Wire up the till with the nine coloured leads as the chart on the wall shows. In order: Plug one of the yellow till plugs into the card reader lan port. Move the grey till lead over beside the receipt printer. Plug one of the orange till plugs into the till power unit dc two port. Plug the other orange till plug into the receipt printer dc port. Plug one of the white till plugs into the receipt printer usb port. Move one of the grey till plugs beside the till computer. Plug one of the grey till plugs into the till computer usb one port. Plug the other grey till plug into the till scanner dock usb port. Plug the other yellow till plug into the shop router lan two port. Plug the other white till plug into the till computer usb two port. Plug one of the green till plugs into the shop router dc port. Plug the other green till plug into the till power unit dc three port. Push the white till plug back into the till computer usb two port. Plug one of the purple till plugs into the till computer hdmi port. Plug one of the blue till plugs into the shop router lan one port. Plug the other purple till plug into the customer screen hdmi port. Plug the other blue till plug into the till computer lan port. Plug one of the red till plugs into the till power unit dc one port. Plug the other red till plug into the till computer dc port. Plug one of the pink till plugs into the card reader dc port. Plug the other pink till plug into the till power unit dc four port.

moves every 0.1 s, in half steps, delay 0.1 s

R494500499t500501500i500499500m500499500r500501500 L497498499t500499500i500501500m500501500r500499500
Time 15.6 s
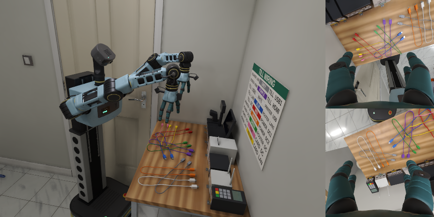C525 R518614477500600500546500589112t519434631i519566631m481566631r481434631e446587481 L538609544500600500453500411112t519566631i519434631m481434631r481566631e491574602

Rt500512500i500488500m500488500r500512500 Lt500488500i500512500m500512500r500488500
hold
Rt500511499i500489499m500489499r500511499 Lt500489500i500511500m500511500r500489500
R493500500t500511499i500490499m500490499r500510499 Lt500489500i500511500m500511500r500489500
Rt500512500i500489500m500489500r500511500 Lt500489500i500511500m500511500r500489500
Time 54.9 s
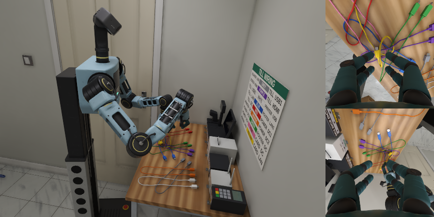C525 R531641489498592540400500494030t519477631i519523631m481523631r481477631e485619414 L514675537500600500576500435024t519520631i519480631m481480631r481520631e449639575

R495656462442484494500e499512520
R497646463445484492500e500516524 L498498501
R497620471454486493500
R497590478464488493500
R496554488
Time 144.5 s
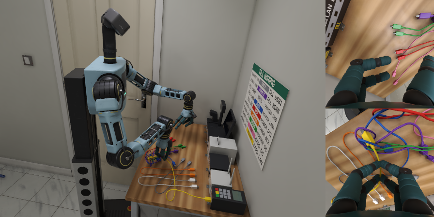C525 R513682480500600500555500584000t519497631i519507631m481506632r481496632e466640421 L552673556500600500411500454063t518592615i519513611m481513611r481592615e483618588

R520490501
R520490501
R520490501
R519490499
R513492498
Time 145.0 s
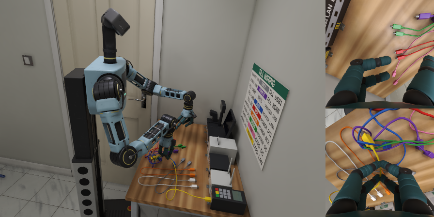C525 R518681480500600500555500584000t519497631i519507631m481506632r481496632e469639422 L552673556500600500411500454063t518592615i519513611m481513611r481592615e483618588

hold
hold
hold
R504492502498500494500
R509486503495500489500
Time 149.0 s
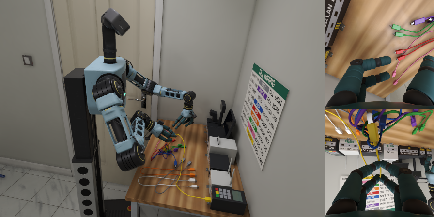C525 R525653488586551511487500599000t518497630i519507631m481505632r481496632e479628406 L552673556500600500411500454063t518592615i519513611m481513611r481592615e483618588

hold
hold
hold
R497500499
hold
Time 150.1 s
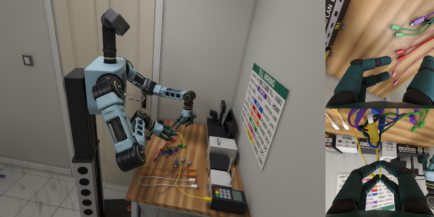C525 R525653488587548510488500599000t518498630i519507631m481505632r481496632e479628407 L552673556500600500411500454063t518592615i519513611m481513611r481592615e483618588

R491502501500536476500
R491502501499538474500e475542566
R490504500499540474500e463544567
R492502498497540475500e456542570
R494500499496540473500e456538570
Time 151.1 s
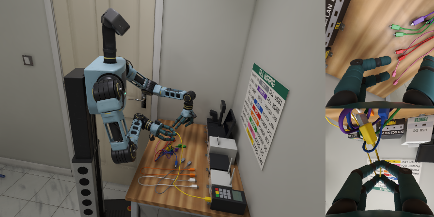C525 R527651486590516459541500591000t518498630i519507631m481505632r481496632e466642434 L552673556500600500411500454063t518592615i519513611m481513611r481592615e483618588

hold
hold
hold
hold
hold
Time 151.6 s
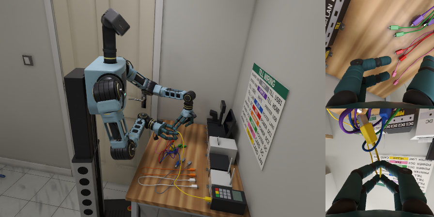C525 R528650485587512452549500587000t518498630i519507631m481505632r481496632e465643437 L552673556500600500411500454063t518592615i519513611m481513611r481592615e483618588

hold
hold
hold
hold
R492498498502488503500e484502480
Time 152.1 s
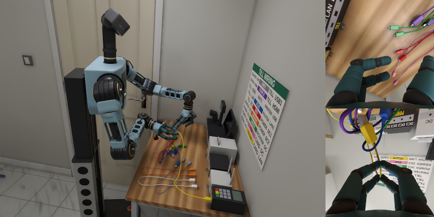C525 R528650485587512452549500587000t518498630i519507631m481505632r481496632e465643437 L552673556500600500411500454063t518592615i519513611m481513611r481592615e483618588

R485496496503474508500e465502456
R477494494504460509500e445502431
R471492493504452512500e449494416
R468492493504448512500
R468490493504448512500
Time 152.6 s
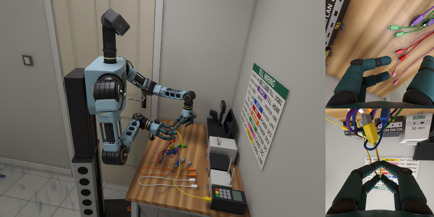C525 R524649485595520476524500597000t518498630i519507631m481505632r481496632e457642424 L552673556500600500411500454063t518592615i519513611m481513611r481592615e483618588

R471492493502448513500
R471492493500448514500
R472492495499450513500
R474488498498454511500
R483472507500468507500
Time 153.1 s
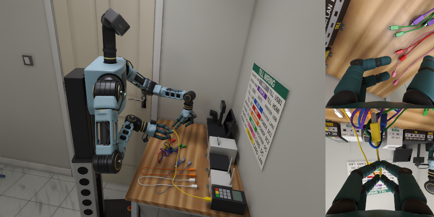C525 R518647485594530514486500599000t518498630i519507631m481505632r481496632e457633403 L552673556500600500411500454063t518592615i519513611m481513611r481592615e483618588

R491464511
R495506496
R494550480
R496524491e502492489
R500470510
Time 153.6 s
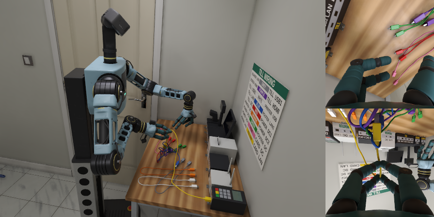C525 R518650484593531518481500598000t518498630i519507631m481505632r481496632e457630398 L552673556500600500411500454063t518592615i519513611m481513611r481592615e483618588

R499484506
R496530488
R497514495
R499464513
R499460513
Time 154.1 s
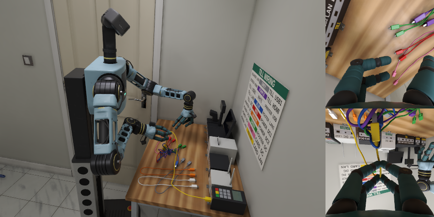C525 R518647485593531518481499598000t518498630i519507631m481505632r481496632e457631399 L552673556500600500411500454063t518592615i519513611m481513611r481592615e483618588

R497496499
R496520491
hold
hold
hold
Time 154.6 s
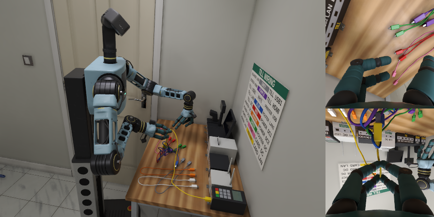C525 R518648485593531518481499598000t518498630i519507631m481505632r481496632e457631399 L552673556500600500411500454063t518592615i519513611m481513611r481592615e483618588

hold
hold
hold
R496498498501488497500
R495498496501476494500
R494496495502460489500
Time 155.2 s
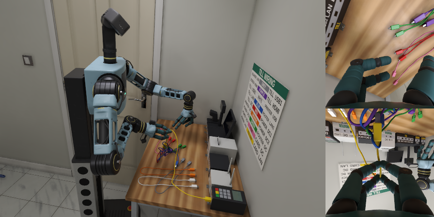C525 R518648485593531521478500598000t518498630i519507631m481505632r481496632e457628396 L552673556500600500411500454063t518592615i519513611m481513611r481592615e483618588

R493496493505448487500
R490496490507442485500
R490496490509438484500
R490496490510436486500
R492496488510436486500
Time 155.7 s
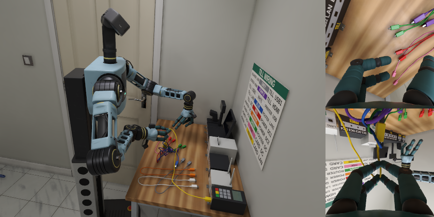C525 R516646484582520554445500583000t518498630i519507631m481505632r481496632e461610381 L552673556500600500411500454063t518592615i519513611m481513611r481592615e483618588

R493498486511436488500
R494498485510436490500
R497502485509434492500
R500502486507434495500
R504502488503434498500
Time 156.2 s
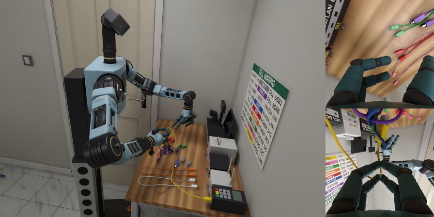C525 R515645482551508586414500551000t518498630i519507631m481505632r481496632e464597376 L552673556500600500411500454063t518592615i519513611m481513611r481592615e483618588

R503500491502434499500
R503500493500440500500e569474515
R499500496498444501500e584466522
R502498496497450499500e597454530
R504498495497446499500e604450542
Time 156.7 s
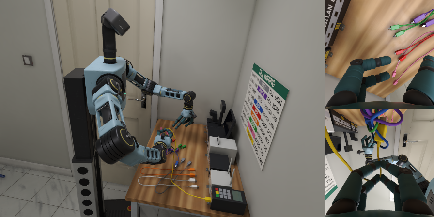C525 R515645481509506599400500509000t518498630i519507631m481505632r481496632e478592379 L552673556500600500411500454063t518592615i519513611m481513611r481592615e483618588

R505496494497440499500e613448558
R507496493497436499500e617450574
R508496494497434499500e611454586
R509494496497442499500e598464588
R506494498499452498500e572478576
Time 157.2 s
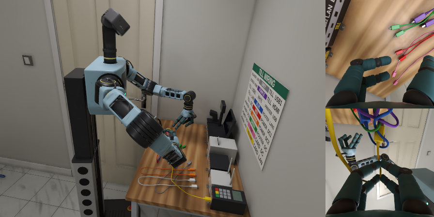C525 R516645480468506594405500468000t518498630i519507631m481505632r481496632e499582392 L552673556500600500411500454063t518592615i519513611m481513611r481592615e483618588

R502494499499468498500
hold
hold
hold
hold
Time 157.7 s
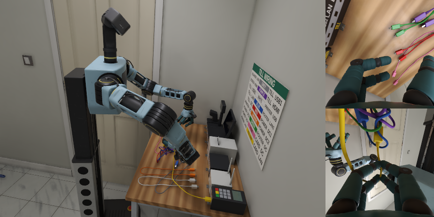C525 R516644479455507589411500455000t518498630i519508631m481506632r481496632e504581398 L552673556500600500411500454063t518592615i519513611m481513611r481592615e482618588

hold
hold
hold
R495500503
hold
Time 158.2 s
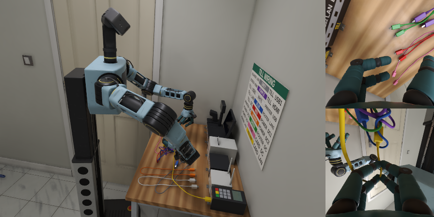C525 R516644479455507589411500455000t518498630i519508631m481506632r481496632e504581398 L552673556500600500411500454063t518592615i519513611m481513611r481592615e483618588

hold
hold
R496498501500514500500
R494500502500532500500
R490502502500552500500
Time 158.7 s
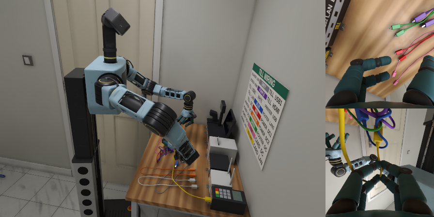C525 R516644480458507591409500458000t518498630i519508631m481506632r481496632e503581396 L552673556500600500411500454063t518592615i519513611m481513611r481592615e483618588

R485502503500568500500
R485502503500576500500r500541464
R485502506500580500500
R487502506500582500500e399542441
R488502508498582501500e408544455
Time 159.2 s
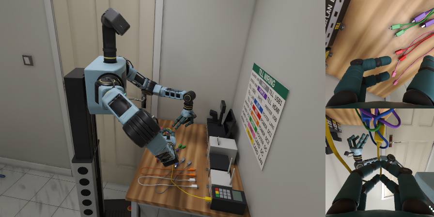C525 R515645481505506600400500505000t518498630i519507631m481506632r481496632e485585381 L552673556500600500411500454063t518592615i519513611m481513611r481592615e483618588

R488502508494582502500
R490504510491580504500
R492506513487580509500
R496508515485580513500
R500512514479580519500
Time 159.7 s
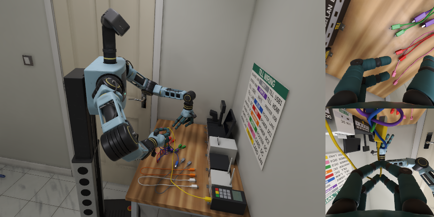C525 R515645483558509581419499559000t518498630i519507631m481506632r481496632e476595379 L552673556500600500411500454063t518592615i519513611m481513611r481592615e483618588

R504518512477578523500e547584560
R506524508477576530500e554592577
R507526507478574535500
R506530505480570541500
R505536504483566546500
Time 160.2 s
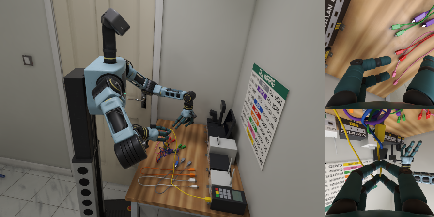C525 R519650484588534534465498594000t519498630i519508631m481505632r481496632e485613393 L552673556500600500411500454063t518592615i519513611m481513611r481592615e483618588

R501548502484560555500
R498560501487552562500
R494572499492544569500
R493578497497538573500
R492580496501534575500e508512529
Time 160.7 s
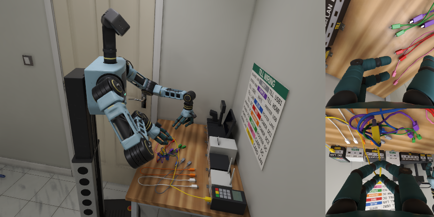C525 R519661484574567502498499600000t519498630i519508631m481505632r481496632e487624408 L552673556500600500411500454063t518592615i519513611m481513611r481592615e483618588

R489580495506532576500e509504520
R487580495511534575500
R484578494513534571500
R485566496513528561500
R488552496513522550500
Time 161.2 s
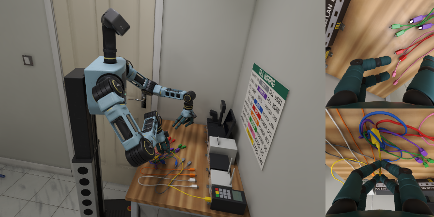C525 R516679483530595493523500597000t519498630i519508631m481505632r481496632e487626411 L552673556500600500411500454063t518592615i519513611m481513611r481592615e483618588

R491532497510514532500
hold
hold
hold
hold
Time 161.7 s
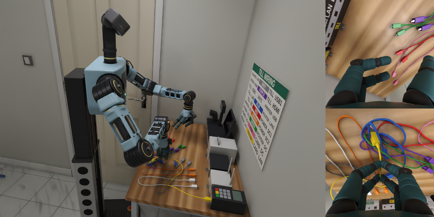C525 R514685482511599497530500595000t519498630i519508631m481505632r481496632e486627411 L552673556500600500411500454063t518592615i519513611m481513611r481592615e483618588

hold
hold
R499500498
R501502497
hold
R499500498
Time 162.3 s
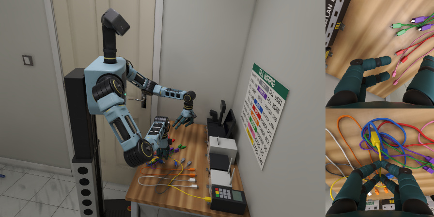C525 R515685482511599497530500595000t519498630i519508631m481505632r481496632e486626411 L552673556500600500411500454063t518592615i519513611m481513611r481592615e483618588

hold
hold
R508490494
R519480492
R531474488499500498500
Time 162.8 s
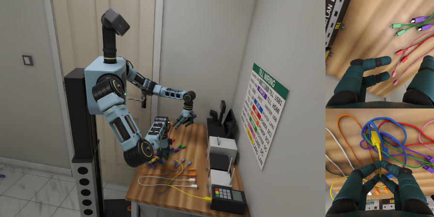C525 R516684482511599497530500595000t519498630i519508631m481505632r481496632e486626410 L552673556500600500411500454063t518592615i519513611m481513611r481592615e483618588

R535472488
R540474487498500497500
R540474487499500496500
R541474486498500494500
R540474487
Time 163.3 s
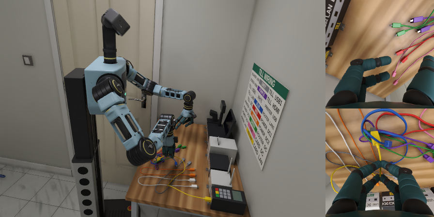C525 R524678479514599496530500595000t519498630i519508631m481505632r481496632e489623410 L552673556500600500411500454063t518592615i519513611m481513611r481592615e483618588

R540474487498500494500
R535476488
R523484491
hold
hold
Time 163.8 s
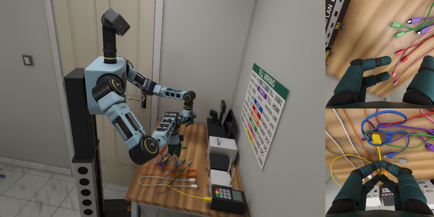C525 R531675477516599495530500595000t519498630i519508631m481505632r481496632e491621409 L552673556500600500411500454063t518592615i519513611m481513611r481592615e483618588

hold
hold
R485502503498500497500
R471508508498500494500
R458512512497500492500
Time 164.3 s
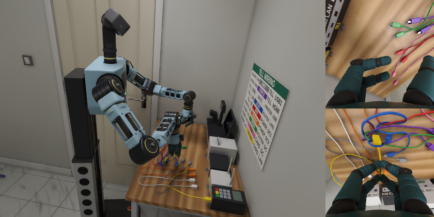C525 R529675477517598495530500595000t519498630i519508631m481505632r481496632e491622409 L552673556500600500411500454063t518592615i519513611m481513611r481592615e483618589

R450516513497500492500
R449518514
R449522514
R452528511502500506500
R454532510505500511500
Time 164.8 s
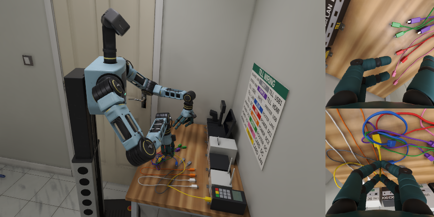C525 R519679480520598493530500595000t519498630i519508631m481505632r481496632e488625410 L552673556500600500411500454063t518592615i519513611m481513611r481592615e483618588

R462534509506500515500
R466532507506500515500
R477522506
hold
hold
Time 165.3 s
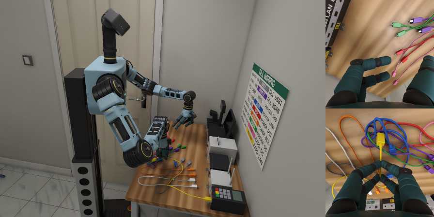C525 R514685482512599497530500595000t519498630i519508631m481505632r481496632e485627410 L552673556500600500411500454063t518592615i519513611m481513611r481592615e483618588

R497500499
hold
hold
R499494498496500491500
R502490499494500480500
R502486499491500472500
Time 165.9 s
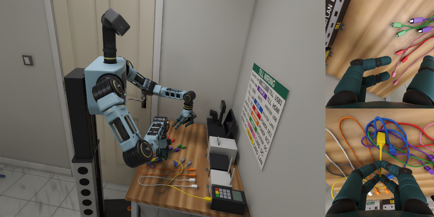C525 R514684482514599496530500595000t519498630i519508631m481505632r481496632e485627411 L552673556500600500411500454063t518592615i519513611m481513611r481592615e483618588

R503484498490500468500
R505482497490500468500
R508480497490500468500
R511480495490500468500
R512480496491500470500
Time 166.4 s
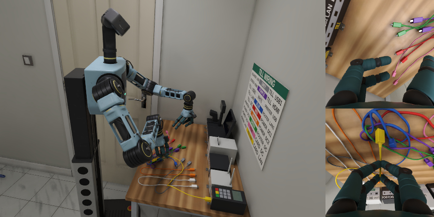C525 R516681481537592488530500595000t519498630i519508631m481505632r481496632e485627412 L552673556500600500411500454063t518592615i519513611m481513611r481592615e483618588

R509486496494500477500
hold
hold
hold
hold
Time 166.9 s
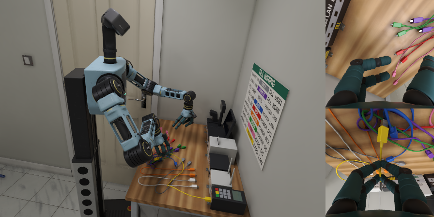C525 R517679481546588486530500595000t519498630i519508631m481505632r481496632e485628412 L552673556500600500411500454063t518592615i519513611m481513611r481592615e483618588

R509490496e512490499
R523478491
R535468488500502500500
R539464485499504503500
R537460484501508504500
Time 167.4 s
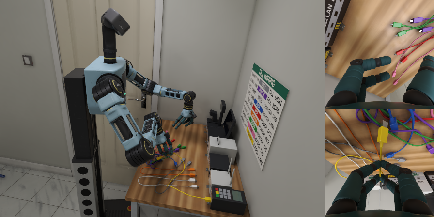C525 R523674479545588485531500595000t519498630i519508631m481505632r481496632e488625411 L552673556500600500411500454063t518592615i519513611m481513611r481592615e483618588

R534456482501510504500
R531454481502514506500
R525458483502514506500
R515470487502512503500
R507484493501506502500
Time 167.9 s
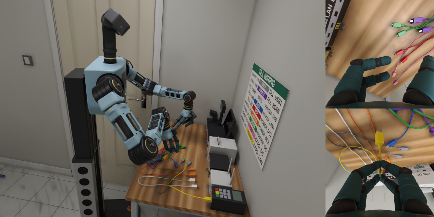C525 R528666476540590483539500592000t519498630i519508631m481505632r481496632e491622410 L552673556500600500411500454063t518592615i519513611m481513611r481592615e483618588

hold
hold
hold
hold
hold
